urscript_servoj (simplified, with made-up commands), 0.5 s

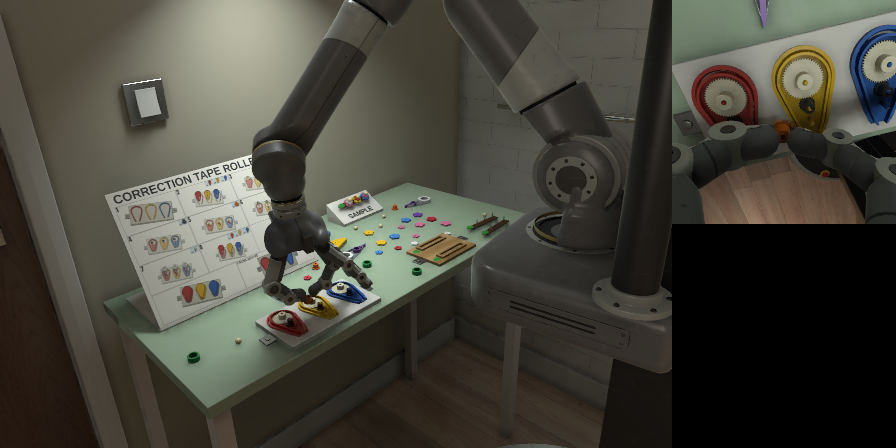R joints -3 32 31 118 -41 50 152, 462 206 55, -4 -9 -100, -38 -92 9, 5, tips 0 -16 158, 30 106 170, 0 13 160, -30 108 170. Torso joints 674. Base. Camera -177 801 569, 63 -67 -39, -75 -66 -7
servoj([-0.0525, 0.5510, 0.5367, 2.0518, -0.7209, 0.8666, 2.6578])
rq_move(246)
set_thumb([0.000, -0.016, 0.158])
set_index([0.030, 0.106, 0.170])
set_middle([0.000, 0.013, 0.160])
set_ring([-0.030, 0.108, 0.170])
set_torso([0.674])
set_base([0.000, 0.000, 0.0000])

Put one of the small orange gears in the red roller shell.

servoj([-0.1379, 0.6086, 0.5544, 2.0076, -0.7727, 0.8722, 2.6966])
rq_move(255)
set_thumb([0.000, -0.013, 0.157])
set_index([0.030, 0.105, 0.171])
set_middle([0.000, 0.009, 0.158])
set_ring([-0.030, 0.109, 0.169])
set_base([0.000, 0.000, -0.0001])
